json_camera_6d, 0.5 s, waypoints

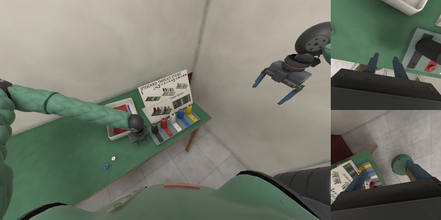R 453 -76 494, 0 64 77, 43 70 -57, 110. L -147 197 706, 0 64 77, 84 -42 35, 40. Base. Head -8 50. Camera 745, 0 -64 -77
{"right": {"position": [0.453, -0.076, 0.494], "rotation": [0.903, -0.330, 0.276, 0.430, 0.697, -0.573], "gripper": 0.110}, "left": {"position": [-0.147, 0.197, 0.706], "rotation": [-0.549, -0.641, 0.536, 0.836, -0.424, 0.349], "gripper": 0.040}, "base": [0.000, 0.000, 0.000], "head": [-0.141, 0.872]}

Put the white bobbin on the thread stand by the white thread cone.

{"right": {"position": [0.452, -0.076, 0.493], "rotation": [0.903, -0.331, 0.276, 0.430, 0.697, -0.574], "gripper": 0.110}, "left": {"position": [-0.321, 0.274, 0.667], "rotation": [-0.550, -0.641, 0.536, 0.835, -0.422, 0.352], "gripper": 0.040}, "base": [0.000, 0.000, 0.000], "head": [-0.141, 0.872]}
